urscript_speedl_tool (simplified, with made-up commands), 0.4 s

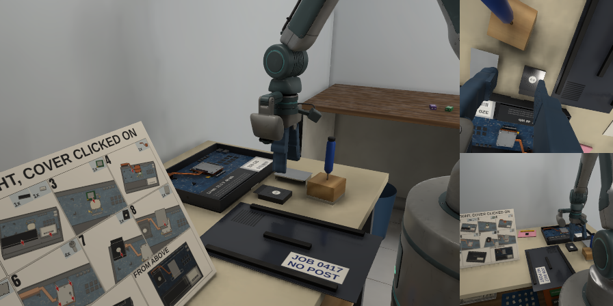R 117 386 929, -2 100 -5, -51 -5 -86, 66. Base. Camera 471, 0 35 94, 100 1 0

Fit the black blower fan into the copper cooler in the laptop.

speedl(in_tool([-0.005, -0.001, 0.068, 0.00, 0.00, 0.00]), a=5)
rq_move(67)
set_base([0.000, 0.000, 0.000])
